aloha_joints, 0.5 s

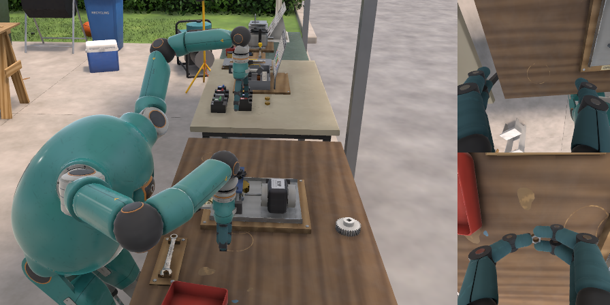R joints 121 74 -76 122 105 -89 -25, 432 -163 75, -1 0 -100, -18 98 0, 1, tips 0 -10 129, 12 8 131, -12 8 131. L joints 72 134 -33 99 -53 99 -85, 349 499 237, 0 0 -100, 0 -100 0, 126, tips 0 75 145, 12 -74 147, -12 -74 147. Torso joints 351. Base. Camera 651 -1141 829, -19 88 -44, 98 21 0
[1.261, 2.346, -0.574, 1.734, -0.926, 1.733, -1.482, 1.00, 0.000, 0.075, 0.145, 0.012, -0.074, 0.147, -0.012, -0.074, 0.147, 2.116, 1.292, -1.320, 2.125, 1.828, -1.550, -0.445, 0.01, 0.000, -0.010, 0.129, 0.012, 0.008, 0.131, -0.012, 0.008, 0.131, 0.351, 0.000, 0.000, 0.000]

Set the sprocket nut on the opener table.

[1.261, 2.346, -0.574, 1.734, -0.927, 1.733, -1.482, 1.00, 0.000, 0.075, 0.145, 0.012, -0.074, 0.147, -0.012, -0.074, 0.147, 2.000, 1.262, -1.385, 2.157, 1.680, -1.444, -0.157, 0.00, 0.000, -0.006, 0.127, 0.012, 0.003, 0.128, -0.012, 0.004, 0.129, 0.351, 0.000, 0.000, 0.000]
